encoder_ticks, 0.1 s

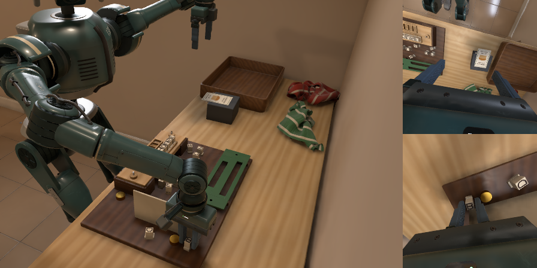R joints 95 35 -119 60 -72 70 116, 584 -310 40, -1 0 -100, -99 10 1, 24. L joints 122 62 -87 112 -63 112 -124, 356 278 335, 0 0 -100, 0 100 0, 110. Torso joints 360. Base. Camera 781 -811 715, -29 78 -55, 92 38 6
3126,2448,694,2732,1224,2843,3373,24,3436,2758,1054,3327,1331,3323,634,110,360,0,0,2048

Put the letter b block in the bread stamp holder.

3127,2451,693,2737,1222,2839,3376,24,3436,2758,1054,3327,1331,3323,634,110,360,0,0,2048
